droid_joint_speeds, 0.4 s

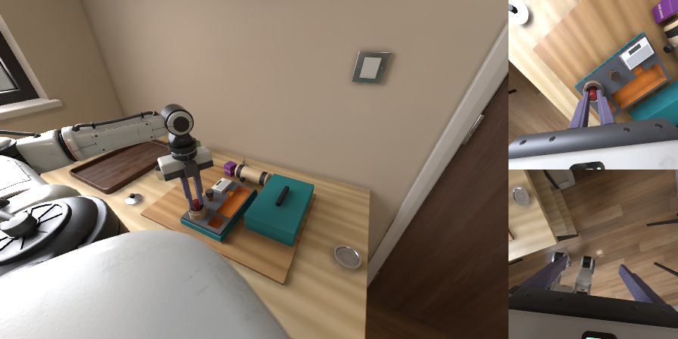R joints 114 45 -87 122 -65 97 -101, 336 -160 1002, 0 0 -100, 0 -100 0, 128. L joints 97 115 -95 118 88 -93 89, 236 539 856, 0 0 -100, 100 -5 0, 18. Torso joints 293. Base. Head 54 34. Camera 122 72 1280, 48 67 -57, 81 -58 0

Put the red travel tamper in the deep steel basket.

[0.00, 0.00, 0.00, 0.00, 0.00, 0.00, 0.00, 0.00, -0.02, 0.00, -0.06, 0.00, -0.03, 0.07, 0.01, 0.92, 0.000, 0.000, 0.000, 0.000, 0.00, 0.00]
